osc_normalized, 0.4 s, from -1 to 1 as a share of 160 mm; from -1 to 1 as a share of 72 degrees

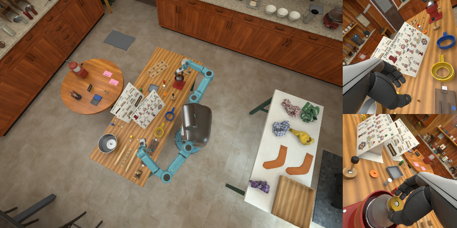R 279 -633 229, 1 0 -100, 96 28 1, 37, tips 15 21 124, 24 73 125, 6 73 125. L 475 261 336, 0 0 -100, -50 87 0, 28, tips 15 -26 124, 24 -68 125, 6 -68 125. Base. Camera 142 364 1762, 9 -30 -95, -98 -18 -3

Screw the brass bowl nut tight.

[-0.002, 0.001, 0.001, 0.000, 0.000, 0.000, 0.33, 0.005, 0.024, 0.000, -0.001, -0.022, 0.000, 0.000, -0.032, 0.000, 0.000, 0.000, 0.000, 0.000, 0.000, 0.000, 0.43, 0.000, 0.000, 0.000, 0.000, 0.000, 0.000, 0.000, 0.000, 0.000, 0.000, 0.000, 0.000]
